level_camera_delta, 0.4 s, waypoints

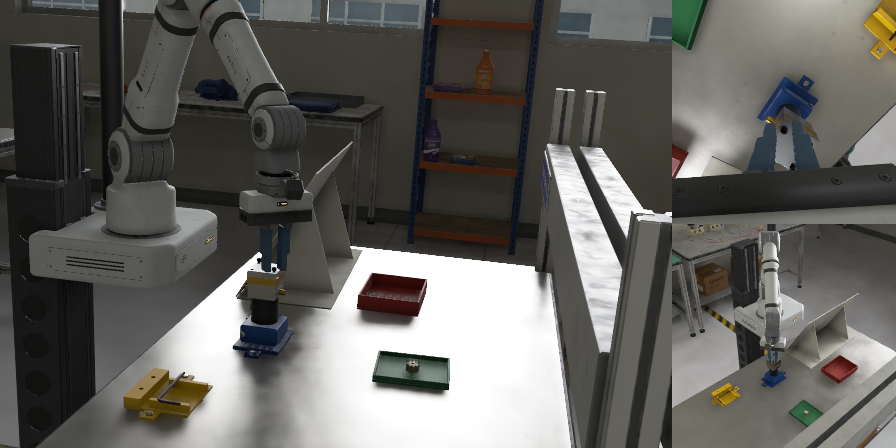R -81 400 1257, 0 100 0, -89 0 -45, 17. Base. Camera 1349, 1 25 97, 100 -5 0

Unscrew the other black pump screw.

R500500500500525500497
